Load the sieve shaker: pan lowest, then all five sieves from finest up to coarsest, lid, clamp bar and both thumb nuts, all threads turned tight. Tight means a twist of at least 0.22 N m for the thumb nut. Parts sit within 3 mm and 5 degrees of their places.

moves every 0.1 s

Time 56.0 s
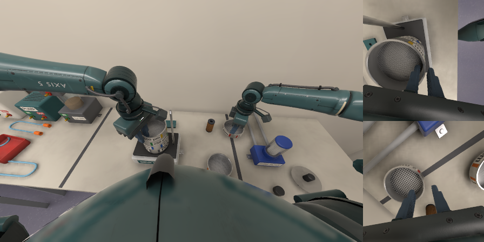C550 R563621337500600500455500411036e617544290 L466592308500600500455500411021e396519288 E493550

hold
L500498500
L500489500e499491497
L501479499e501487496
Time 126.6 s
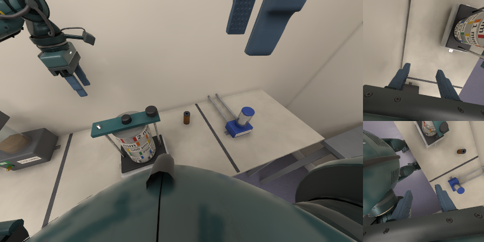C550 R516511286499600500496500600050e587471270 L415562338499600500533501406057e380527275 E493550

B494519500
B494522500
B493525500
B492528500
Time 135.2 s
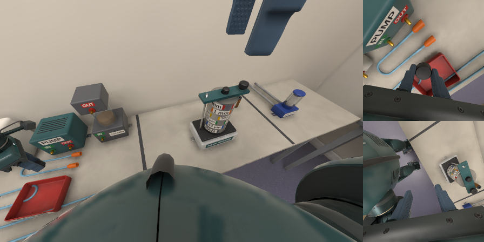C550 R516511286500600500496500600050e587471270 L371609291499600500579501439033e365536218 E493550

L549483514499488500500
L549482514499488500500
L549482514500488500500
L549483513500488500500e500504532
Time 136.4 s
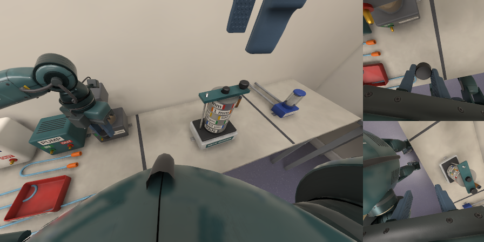C550 R516510286500600500496500600050e587471270 L437585309499600500599501488033e375539268 E493550

L549484514500488500500
L549484515500488500500
L550483515500488500500
L549482514501488500500
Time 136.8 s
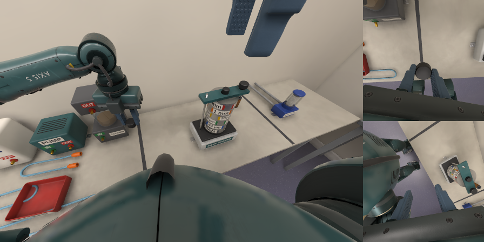C550 R516511286500600500496500600050e587472270 L459578316499600499600501506033e392536287 E493550

L549482514501488500500
L549483514500489500500
L550483515500489500500
L550483515501488500500e546481517
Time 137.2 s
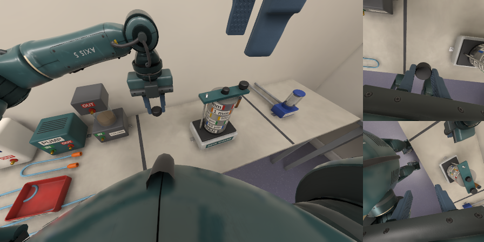C550 R516511286500600500496500600050e587471270 L481570322499600499597501524033e412530300 E493550

L549483514501488499500e545473511
L549482514501488499500e548476508
L549482515501489500500e551482505
L549483515501489500500
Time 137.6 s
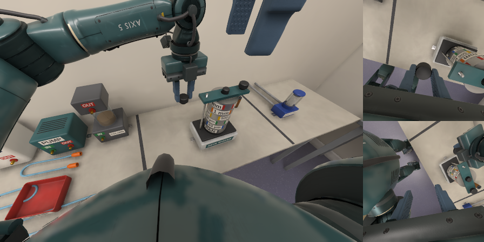C550 R516511286500600500496500600050e587471270 L503562329499600500591501541033e434520304 E493550

L547483514501489500500
L540485511501490500500
L530489509501493499500
L518493506501496499500
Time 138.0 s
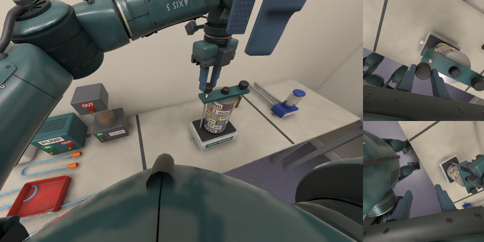C550 R516511286500600500496500600050e587471270 L520556333499600500585501553033e455516302 E493550

L509496504500498500500
L504499502500499500500
hold
L500500500
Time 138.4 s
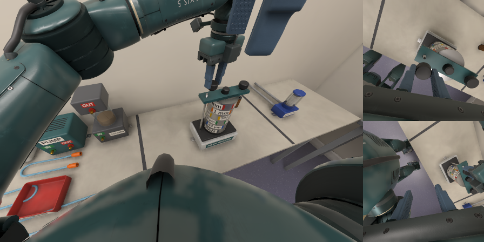C550 R516511286499600500496500600050e587471270 L524555334500600500583500556033e459516301 E493550

hold
L499501501
L496505505
L493510508
L494512507
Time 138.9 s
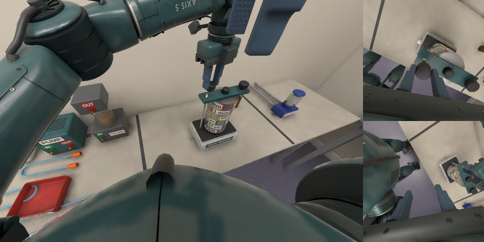C550 R516511286499600500496500600050e587472270 L522557336500600500583500556033e458517302 E493550

L497512504
L499511501
L500509500
L500508500
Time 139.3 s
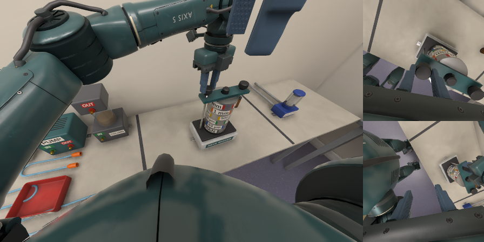C550 R516511286499600500496500600050e587472270 L521562337500600500583500556033e456519302 E493550

L500508500
hold
hold
hold
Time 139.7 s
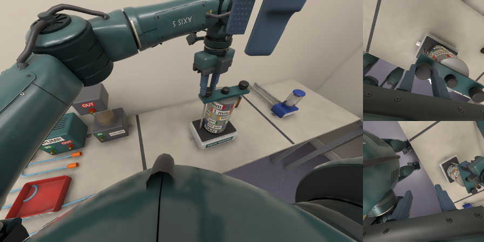C550 R516511286499600500496500600050e587471270 L522563337500600500583500556033e456520303 E493550

L499502500500521500504
L499502500500543500500
L499502500499551500500
L499503500499552500500
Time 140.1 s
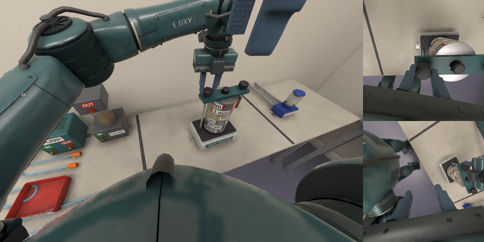C550 R516511286499600500496500600050e587472270 L522563337500600500600500498033e456521303 E493550

L499502500499552500500
L499502500499551500500
L499502500499551500500
L498502500499552500500
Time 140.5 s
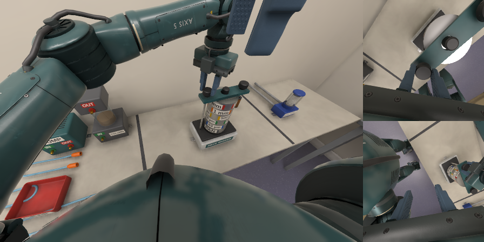C550 R516511286499600500496500600050e587472270 L522563337499600500570501429033e456522303 E493550

L498502500499552499500
L498502500499552499500
L498502500499552500500
L498502500499551500500
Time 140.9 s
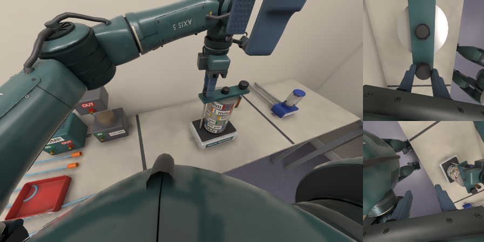C550 R516511286499600500496500600050e587471270 L522563337500600501499501400033e456522303 E493550

L498502500499551500500
L498502501499552500500
L498502501499552500500
L498502501499551501500
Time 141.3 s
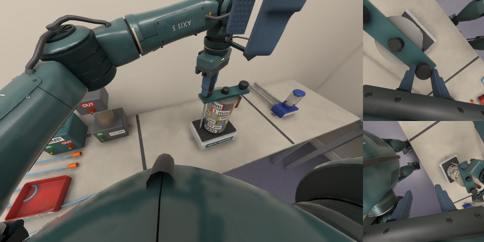C550 R516511286499600500496500600050e587472270 L522563337500600501429501430033e456523304 E493550

L498502501499551501500
L498502501499552500500
L498502501499552500500
L498502501499551501500
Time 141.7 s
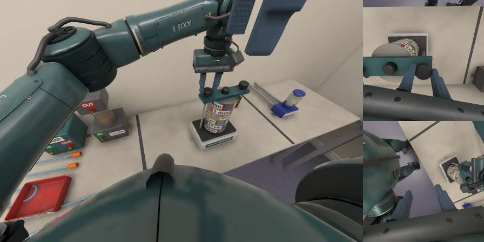C550 R516511286499600500496500600050e587471270 L522564337500600500400500500033e456524304 E493550

L498502501500551501500
L499502501500552500500
L499502501499552500500
L499502501499548500500
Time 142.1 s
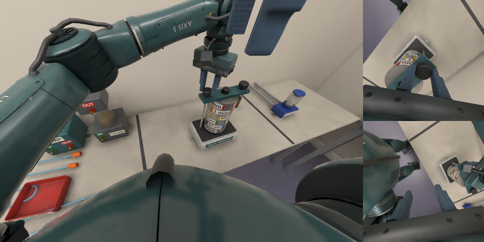C550 R516511286499600500496500600050e587471270 L521564337500600500428500570033e456524304 E493550

L499502501500530500500
hold
L499502501500502500500
hold
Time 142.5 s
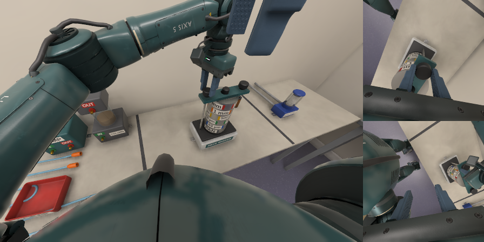C550 R516511286499600500496500600050e587471270 L521564337500600500442500581033e456524304 E493550

L499502501500500500510
hold
hold
hold
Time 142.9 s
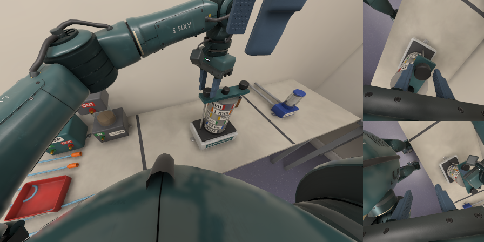C550 R516511286499600500496500600050e587472270 L521564337500600500442500581043e456525304 E493550

L500500500500496500500
L500500500500477500500
L500500500500457500500
L500500500500448501500
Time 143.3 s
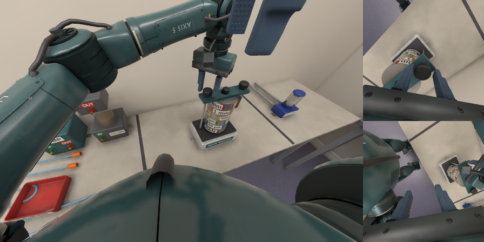C550 R516511286499600500496500600050e587471270 L521564337500600500412500548043e456524304 E493550

L500500500500446501500e499492498
L500500500501445501500
L500500500501445500500
L500500500500446500500
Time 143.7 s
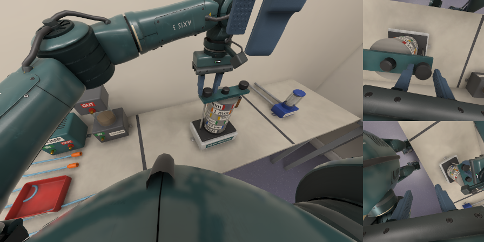C550 R516511286499600500496500600050e587471270 L521564337500600500403500477043e456522303 E493550

L500500500500446500500
L500500500501445501500
L500500500501445501500
L501500500500446500500
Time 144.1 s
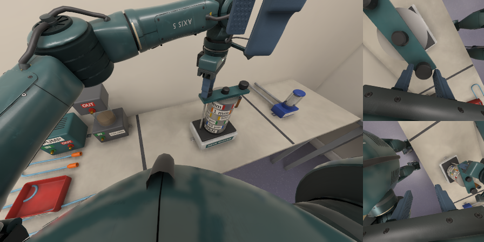C550 R516511286499600500496500600050e587472270 L521564337499600500461500408043e456521303 E493550

L500500500500446500500
L500501500501445500500
L500501500501445501500
L500500500500446501500
